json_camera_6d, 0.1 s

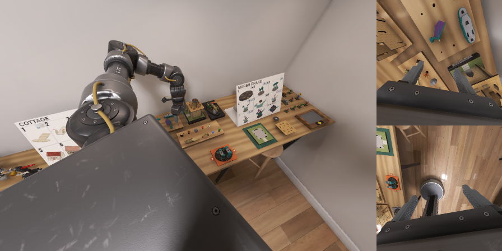R 535 184 249, 0 61 80, 64 61 -47, 110. L -60 -61 840, 0 61 79, 37 -74 57, 74. Base. Head 50 53. Camera 759, 0 -61 -80
{"right": {"position": [0.535, 0.184, 0.249], "rotation": [0.771, -0.506, 0.387, 0.637, 0.613, -0.467], "gripper": 0.110}, "left": {"position": [-0.060, -0.061, 0.840], "rotation": [-0.930, -0.292, 0.225, 0.369, -0.736, 0.567], "gripper": 0.074}, "base": [0.000, 0.000, 0.000], "head": [0.880, 0.919]}

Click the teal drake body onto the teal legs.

{"right": {"position": [0.535, 0.184, 0.250], "rotation": [0.771, -0.507, 0.387, 0.637, 0.613, -0.467], "gripper": 0.110}, "left": {"position": [-0.098, -0.092, 0.870], "rotation": [-1.000, -0.001, 0.004, 0.003, -0.796, 0.606], "gripper": 0.074}, "base": [0.000, 0.000, 0.000], "head": [0.880, 0.919]}
